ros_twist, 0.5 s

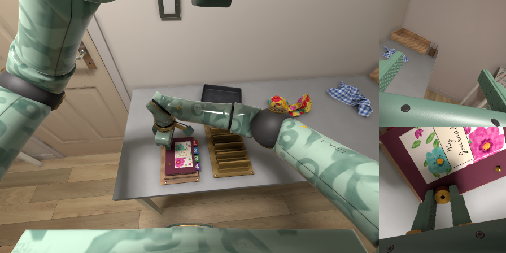R 430 82 63, -1 1 -100, -99 14 1, 20. L 352 -117 575, 15 -99 -7, -96 -16 23, 110. Base. Head 0 54. Camera 128 0 594, 59 0 -81, 0 -100 0

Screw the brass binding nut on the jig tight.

right_twist: {linear: {x: -0.001, y: 0.000, z: 0.000}, angular: {x: 0.00, y: -0.01, z: 0.21}}
right_gripper: {position: 0.036}
left_twist: {linear: {x: 0.000, y: 0.000, z: 0.000}, angular: {x: 0.00, y: 0.00, z: 0.00}}
left_gripper: {position: 0.110}
cmd_vel: {linear: {x: 0.000, y: 0.000}, angular: {z: 0.000}}
head: {pan: 0.00, tilt: 0.00}
